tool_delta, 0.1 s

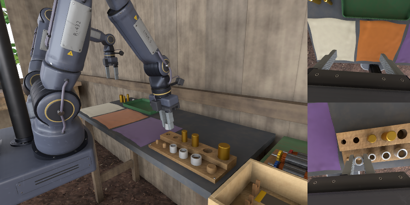R 39 259 631, 14 98 11, 62 0 -79, 22. L -272 125 1150, 0 100 0, 62 0 -79, 110. Base. Camera 359, -2 26 97, 100 6 0

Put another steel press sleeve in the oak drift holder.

R478498521500499500495 L500500500500500500500
